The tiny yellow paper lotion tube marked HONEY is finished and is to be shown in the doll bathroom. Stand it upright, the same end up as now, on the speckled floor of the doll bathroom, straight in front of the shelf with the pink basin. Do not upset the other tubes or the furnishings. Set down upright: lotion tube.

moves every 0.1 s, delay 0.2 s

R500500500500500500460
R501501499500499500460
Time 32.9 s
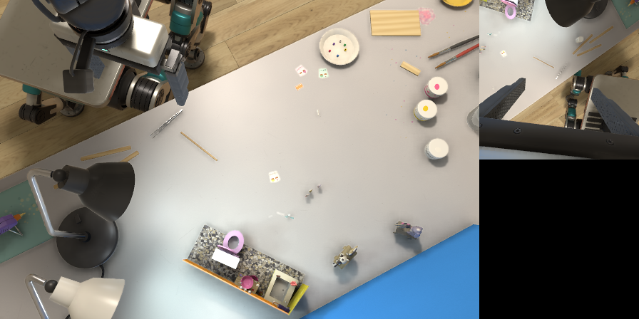C577 R461655316500600500405500532128e416548382

R504503498499497499460
R508506496498494498460
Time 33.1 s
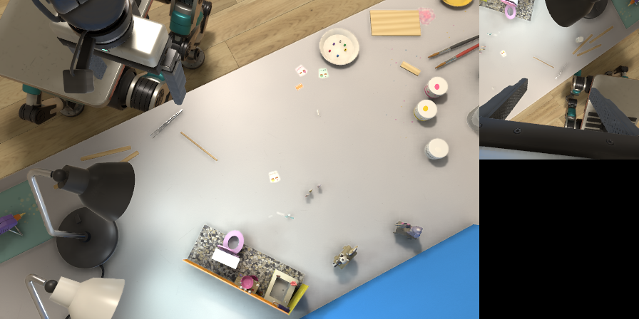C577 R461655316500600500405500532109e416548382

R514510494496490498460
R520515491495486497460
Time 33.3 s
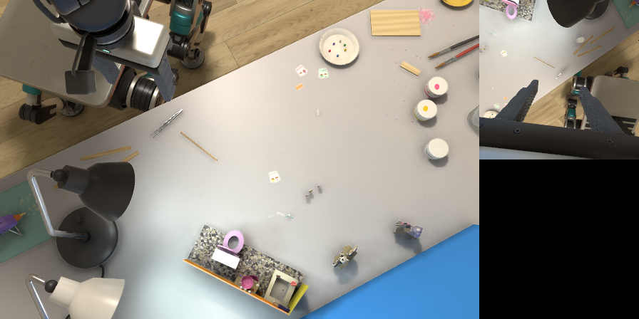C577 R462656315500600500405500530070e416549381

R526519488493481496473
R528522486493479495500
